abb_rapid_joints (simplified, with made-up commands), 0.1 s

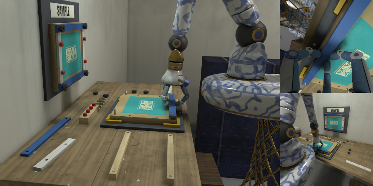R joints -14 30 -4 142 20 5 -10, 352 48 44, 6 0 -100, 100 1 6, 24, tips 0 -25 132, 13 11 131, -14 11 130. Torso joints 575. Base. Camera 360 1117 384, 11 -96 -27, -99 -12 3
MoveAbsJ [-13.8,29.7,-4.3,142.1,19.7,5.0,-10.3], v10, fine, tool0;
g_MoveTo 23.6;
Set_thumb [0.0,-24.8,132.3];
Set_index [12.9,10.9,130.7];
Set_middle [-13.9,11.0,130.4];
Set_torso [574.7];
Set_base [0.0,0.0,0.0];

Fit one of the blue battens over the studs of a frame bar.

MoveAbsJ [-13.6,30.1,-4.1,142.1,19.7,4.6,-10.3], v30, fine, tool0;
g_MoveTo 8.7;
Set_thumb [0.0,-17.1,128.4];
Set_index [10.0,5.9,127.7];
Set_middle [-11.0,5.9,127.5];
Set_base [0.0,0.1,0.0];
